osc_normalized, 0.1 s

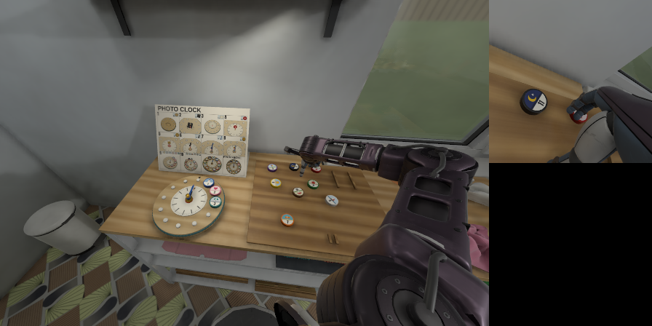R 428 -518 64, 0 1 -100, 39 -92 -1, 63, tips 13 1 105, 20 77 105, 5 77 105, -8 34 55, -18 33 50. Base. Camera 122 -45 555, 64 -37 -67, -50 -87 0

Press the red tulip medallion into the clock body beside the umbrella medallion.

[0.013, -0.152, -0.021, -0.006, -0.007, -0.209, -0.57, 0.000, 0.000, 0.000, 0.000, 0.000, 0.000, 0.000, 0.000, 0.000, 0.000, 0.000, 0.000, 0.000, 0.000, 0.000, 0.000, 0.000, 0.000]
